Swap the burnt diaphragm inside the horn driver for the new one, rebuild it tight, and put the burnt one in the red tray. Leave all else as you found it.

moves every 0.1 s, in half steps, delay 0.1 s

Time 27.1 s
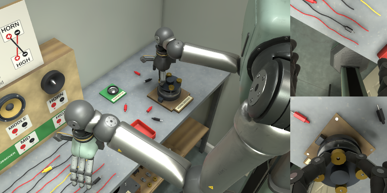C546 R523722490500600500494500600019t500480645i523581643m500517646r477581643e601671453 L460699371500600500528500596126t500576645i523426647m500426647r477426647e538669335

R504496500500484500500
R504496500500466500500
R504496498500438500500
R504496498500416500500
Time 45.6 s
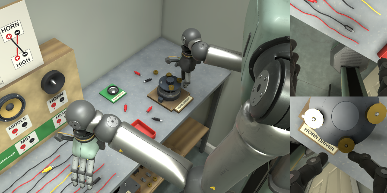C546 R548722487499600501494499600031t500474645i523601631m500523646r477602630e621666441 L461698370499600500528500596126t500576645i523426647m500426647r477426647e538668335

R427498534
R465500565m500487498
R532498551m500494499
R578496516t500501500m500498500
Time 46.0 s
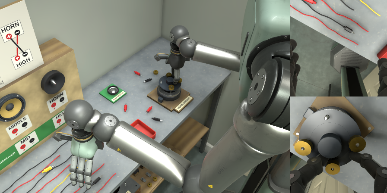C546 R540722496500600500493500600035t500470646i523601631m500523646r477602630e612669447 L459699371500600500527500596126t500576645i523426647m500426647r477426647e538668335

R572496468t500505499
R533498437t500510498
R469502444t500505499
R426502484t500502499
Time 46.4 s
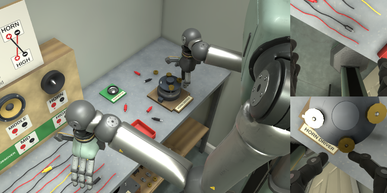C546 R549722487499600501494499600031t500474645i523601631m500523646r477602630e621666441 L461698370499600500528500596126t500576645i523426647m500426647r477426647e538668335

R427496534
R461498563t500499500m500488498
R530498552m500495499
R576496520
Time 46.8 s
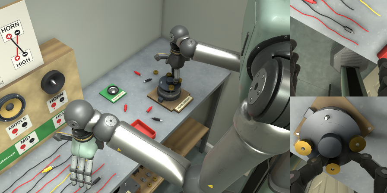C546 R539722495501600500494500600034t500472645i523601631m500524647r477602630e612669449 L459699371500600500527500596126t500576645i523426647m500426647r477426647e538668335

R569498488t500505499m500500501
R530498471t500511498m500501500
R486502475t500506499
R463502491t500502500
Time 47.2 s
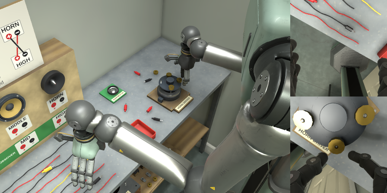C546 R548722492499600500494499600031t500474645i523601631m500523647r477602630e618667441 L461698370499600500528500596126t500576645i523426647m500426647r477426647e538668335

R472500498
R492498497
hold
Rt500502500i500502498m500499500r500501499
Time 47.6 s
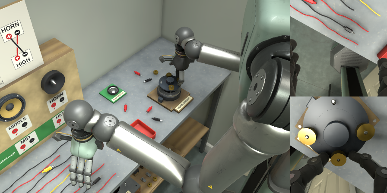C546 R543722492500600501494499600031t500475645i523601631m500524646r477602630e616668445 L460699371500600500528500596126t500576645i523426647m500426647r477426647e538668335

Rt500505500m500495500
Rt500505500
Rt500505500i500502498m500495500
Rt500501500m500499500
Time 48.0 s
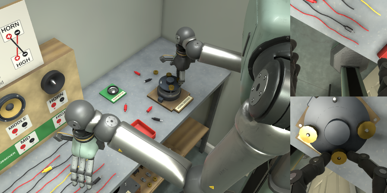C546 R543722491500600501494499600024t500478645i523600631m500521647r477601630e616668445 L460699371500600500528500596126t500576645i523426647m500426647r477426647e538668335

Rt500504498i500501499m500493497r500500499
Rt500508497i500498502m500487495r500497503
Rt500510496i500494504m500484494r500494505
Ri500493506m500486495r500493505
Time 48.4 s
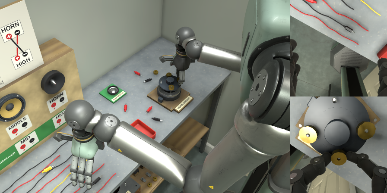C546 R543722491500600501494499600021t500480644i523599633m500519646r477598633e616668445 L460699371500600500528500596126t500576645i523426647m500426647r477426647e538668335

Rt500510497i500493505m500485495r500493505
Ri500493504r500493505
Ri500493504r500493504
Ri500493504r500493504
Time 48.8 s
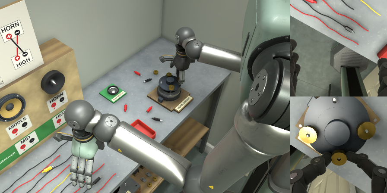C546 R543722491500600501494499600020t500480644i523590639m500518646r477591639e616668445 L460699371500600500528500596126t500576645i523426647m500426647r477426647e538668335

Ri500493504
Ri500493504r500494503
R504498498
R506498498i500496502r500495503
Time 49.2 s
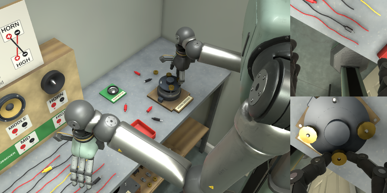C546 R543722491500600501494499600020t500481644i523582643m500519646r477583643e616668444 L460699371500600500528500596126t500576645i523426647m500426647r477426647e538668335

Ri500497501r500496502
R504498498
hold
hold
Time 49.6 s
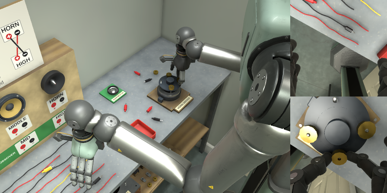C546 R543722491500600501494499600020t500481644i523578645m500519646r477579645e616668444 L460699371500600500528500596126t500576645i523426647m500426647r477426647e538668335

R504498498500484500500
R504496498500464500500
R504496498500438498500e497502492
R504496498500418498500
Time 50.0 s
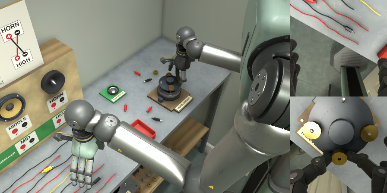C546 R544722491500600501475499597020t500481644i523578645m500519646r477578645e616668443 L460699371500600500528500596126t500576645i523426647m500426647r477426647e538668335

R504494498500426500500
R504486498500452500500
R504472500500478500500
R504460506
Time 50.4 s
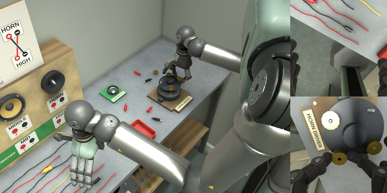C546 R544720491500600501435499576020t500481644i523578645m500519646r477578645e616668440 L460699371500600500528500596126t500576645i523426647m500426647r477426647e538669335

R513464531500504500500
R519478559500506500500e478506522
R522506574498506500500e463510513
R525532582500508500500
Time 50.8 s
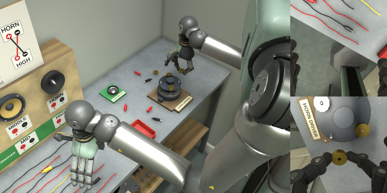C546 R547714500500600500436499577020t500481644i523578645m500519646r477578645e614669443 L460699370500600500528500596126t500576645i523426647m500426647r477426647e538668335

R525550576500508500500
R524560568500508500500
R521568558502506500500
R516572549502506500500
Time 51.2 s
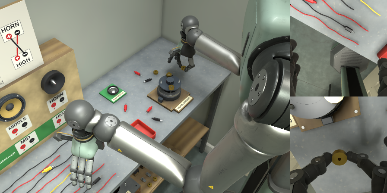C546 R552726516500600499440501580020t500481644i523578645m500519646r477578645e602671444 L460699371500600500528500596126t500576645i523426647m500426647r477426647e538668335

R511572533502508500500
R508564519502506500500
R505548508502504500500
R502534502
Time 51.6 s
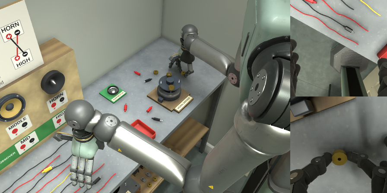C546 R554742523500600499444501583020t500481644i523578645m500519646r477578645e590672444 L460699371500600500528500596126t500576645i523426647m500426647r477426647e538669335

R502520500
R500508500t500506498i500499500m500488496r500499500
R502500498t500502499i500499500m500496499r500499500
R502496498502498500500t500499500i500501500m500501500r500501500
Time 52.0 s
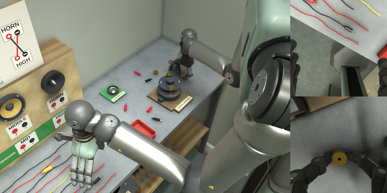C546 R554745523500600500445500583020t500481644i523578645m500519646r477578645e588672444 L460699371500600500528500596126t500576645i523426647m500426647r477426647e538669335

Ri500501500r500501500
Rt500499500m500501500
Rt500499500
Rt500497500m500502500
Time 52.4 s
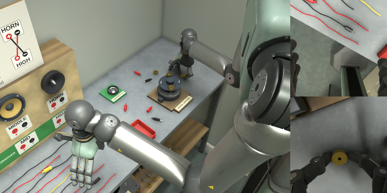C546 R554745523500600500444500583024t500479645i523579645m500521647r477579645e589672444 L460699371500600500528500596126t500576645i523426647m500426647r477426647e538669335

Rt500494500i500508496m500505500r500508496
R502496498t500498500i500513493m500501500r500513493
R502478498500496500500t500496500i500515491m500503500r500514492
R500456496500490500500i500513491r500511492
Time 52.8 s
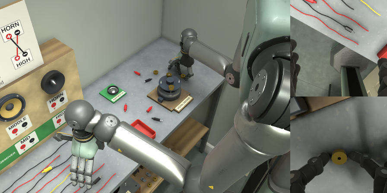C546 R554743523500600500443500582030t500476645i523589639m500524647r477589640e590672444 L460699371500600500528500596126t500576645i523426647m500426647r477426647e538669335

R495432488500488500500i500512491r500508494
R492416477500486500500i500509493r500508493
R485414459500484500500t500499500i500506495r500508493
R477418444498484500500r500506495
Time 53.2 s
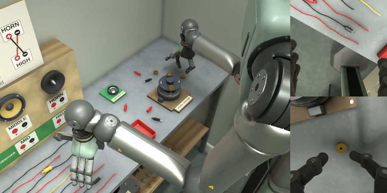C546 R552729520500600501436499576034t500474645i523600631m500525647r477597633e597671444 L460699371500600500528500596126t500576645i523426647m500426647r477426647e538669335

R470432428498486500500
R465446419498486500500i500501499
R462462411498486500500
R460476407500486500500
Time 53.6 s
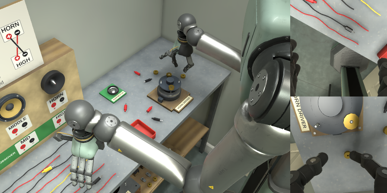C546 R545715504500600500427500569034t500473645i523602629m500526647r477602629e608670445 L460699371500600500528500596126t500576645i523426647m500426647r477426647e538668335

R461488413500484500500
R463498417498484500500
R470508434498488500500
R480514452498490502500
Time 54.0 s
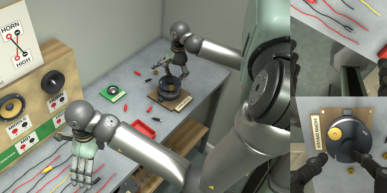C546 R535714483500600501419500559034t500473645i523602629m500526647r477602629e615668446 L460699371500600500528500596126t500576645i523426647m500426647r477426647e538668335

R490510475498494502500
hold
hold
hold
